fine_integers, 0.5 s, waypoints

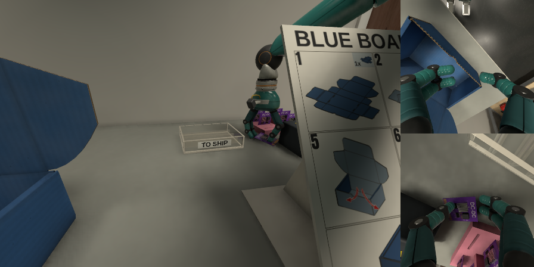R 305 -577 868, -6 0 -100, 98 -17 -6, 45, tips 0 -32 145, 12 30 146, -12 30 146. L 410 139 996, 0 0 -100, -2 100 0, 40, tips 0 29 130, 12 -28 130, -12 -28 130. Base. Head -51 22. Camera 165 -72 1069, 58 -73 -37, -78 -62 0
30487,-57724,86806,-23707,-19990,627,4512,0,-3223,14532,1152,2982,14622,-1151,3015,14631,41036,13869,99645,-291,31404,14,4006,0,2919,12993,1152,-2843,13001,-1151,-2753,13040,0,0,0,-8988,3825

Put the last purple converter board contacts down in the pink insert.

29993,-57663,86529,-23670,-19815,776,2228,0,-1844,14188,1151,1955,14389,-1151,1961,14405,41069,13827,99649,-290,31405,20,3984,0,2882,13011,1151,-2902,12997,-1151,-2791,12987,-1,17,0,-8985,3826
